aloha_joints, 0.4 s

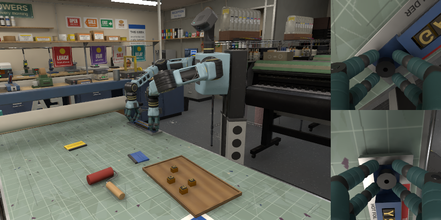R joints 87 21 -112 71 95 -67 -166, 542 -113 37, 0 0 -100, -82 -58 0, 16, tips 18 -17 132, 19 16 131, -19 17 132, -19 -16 131. L joints 83 32 -108 110 76 -72 165, 388 80 37, 0 0 -100, -11 -99 0, 16, tips 18 16 131, 19 -16 131, -19 -16 131, -19 17 131. Torso joints 729. Base. Camera 318 1440 514, 0 -97 -26, -100 1 -3
[1.447, 0.560, -1.878, 1.922, 1.332, -1.264, 2.875, 0.14, 0.018, 0.016, 0.131, 0.019, -0.016, 0.131, -0.019, -0.016, 0.131, -0.019, 0.017, 0.131, 1.522, 0.364, -1.956, 1.237, 1.664, -1.174, -2.892, 0.15, 0.018, -0.017, 0.132, 0.019, 0.016, 0.131, -0.019, 0.017, 0.132, -0.019, -0.016, 0.131, 0.729, 0.000, 0.000, 0.000]

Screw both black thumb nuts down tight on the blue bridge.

[1.447, 0.560, -1.878, 1.921, 1.333, -1.264, 2.875, 0.04, 0.018, 0.009, 0.131, 0.019, -0.010, 0.131, -0.019, -0.010, 0.131, -0.019, 0.010, 0.131, 1.522, 0.364, -1.956, 1.236, 1.664, -1.174, -2.892, 0.02, 0.018, -0.008, 0.132, 0.019, 0.008, 0.131, -0.019, 0.011, 0.132, -0.019, -0.009, 0.131, 0.729, 0.000, 0.000, 0.000]
